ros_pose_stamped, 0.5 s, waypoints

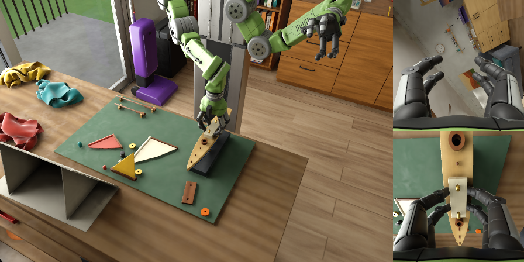R 445 204 130, 0 0 -100, 0 100 0, 26, tips 19 -21 146, 18 21 146, -18 21 146, -18 -21 146. L 342 481 494, 100 1 -9, -8 50 -86, 60, tips 18 38 147, 18 -38 147, -18 -38 146, -18 38 146. Base. Camera 1243 534 935, -65 -32 -69, -45 89 1
right_pose: {position: {x: 0.4448, y: 0.2044, z: 0.1298}, orientation: {x: 0.002, y: -1.000, z: 0.001, w: 0.002}}
right_gripper: {position: 0.0256}
right_thumb: {thumb_x: 0.0186, thumb_y: -0.0210, thumb_z: 0.1458}
right_index: {index_x: 0.0184, index_y: 0.0206, index_z: 0.1457}
right_middle: {middle_x: -0.0184, middle_y: 0.0206, middle_z: 0.1456}
right_ring: {ring_x: -0.0184, ring_y: -0.0210, ring_z: 0.1455}
left_pose: {position: {x: 0.3416, y: 0.4808, z: 0.4937}, orientation: {x: -0.372, y: 0.636, z: -0.337, w: 0.586}}
left_gripper: {position: 0.0602}
left_thumb: {thumb_x: 0.0182, thumb_y: 0.0379, thumb_z: 0.1469}
left_index: {index_x: 0.0184, index_y: -0.0383, index_z: 0.1468}
left_middle: {middle_x: -0.0184, middle_y: -0.0379, middle_z: 0.1461}
left_ring: {ring_x: -0.0184, ring_y: 0.0380, ring_z: 0.1465}
base: {forward: 0.0000, left: 0.0000, turn_left: 0.000}

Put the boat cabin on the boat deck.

right_pose: {position: {x: 0.4441, y: 0.2041, z: 0.1294}, orientation: {x: 0.000, y: -1.000, z: -0.001, w: -0.001}}
right_gripper: {position: 0.0363}
right_thumb: {thumb_x: 0.0185, thumb_y: -0.0256, thumb_z: 0.1461}
right_index: {index_x: 0.0184, index_y: 0.0262, index_z: 0.1462}
right_middle: {middle_x: -0.0184, middle_y: 0.0263, middle_z: 0.1460}
right_ring: {ring_x: -0.0184, ring_y: -0.0255, ring_z: 0.1459}
left_pose: {position: {x: 0.3414, y: 0.4803, z: 0.4941}, orientation: {x: -0.372, y: 0.636, z: -0.337, w: 0.586}}
left_gripper: {position: 0.0601}
left_index: {index_x: 0.0184, index_y: -0.0377, index_z: 0.1459}
left_middle: {middle_x: -0.0184, middle_y: -0.0389, middle_z: 0.1461}
left_ring: {ring_x: -0.0184, ring_y: 0.0385, ring_z: 0.1464}
base: {forward: 0.0004, left: 0.0005, turn_left: 0.000}
